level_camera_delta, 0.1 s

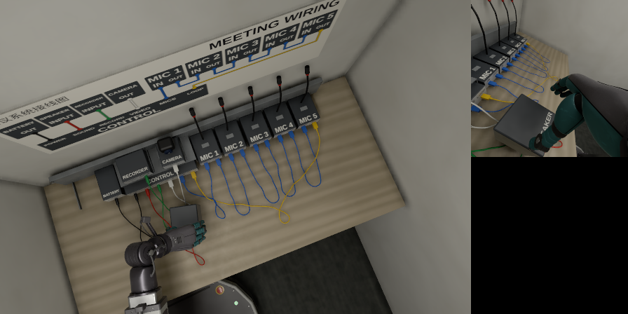R -172 1176 -25, -5 98 20, 99 1 15, 93, tips 15 -12 121, 21 104 118, 4 106 122, -12 107 118, -28 102 98. Base. Camera 1404, 0 98 18, 100 0 0

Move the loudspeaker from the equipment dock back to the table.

R506500501500500500500t500504501i500498501m500497501r500496501l500497502 B500500500
